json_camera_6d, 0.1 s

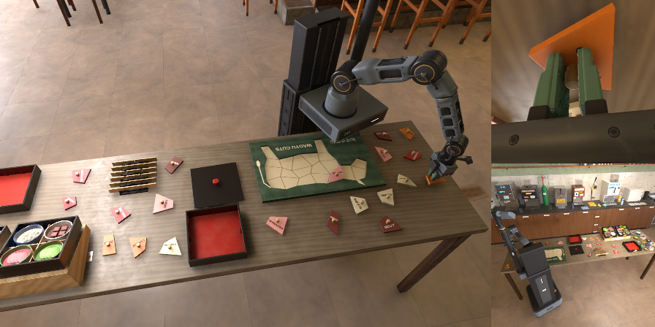R 820 49 1407, 0 64 77, 21 75 -63, 12. Base. Camera 1148, 0 -64 -77
{"arm": {"position": [0.820, 0.049, 1.407], "rotation": [0.978, -0.161, 0.128, 0.206, 0.752, -0.626], "gripper": 0.012}, "base": [0.000, 0.000, 0.000]}

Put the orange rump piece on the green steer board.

{"arm": {"position": [0.799, 0.034, 1.379], "rotation": [0.997, -0.056, 0.053, 0.077, 0.768, -0.636], "gripper": 0.000}, "base": [0.000, 0.000, 0.000]}
